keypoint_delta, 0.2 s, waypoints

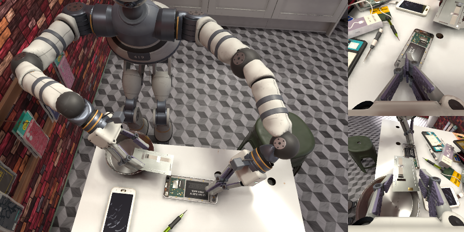R -86 659 338, 72 63 -28, -20 -20 -96, 64. L 129 712 258, -67 70 -23, -33 0 94, 0. Camera 745, 2 81 59, 100 -2 0

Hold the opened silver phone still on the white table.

R461493522494506500498510508 L500504499502500500502500500
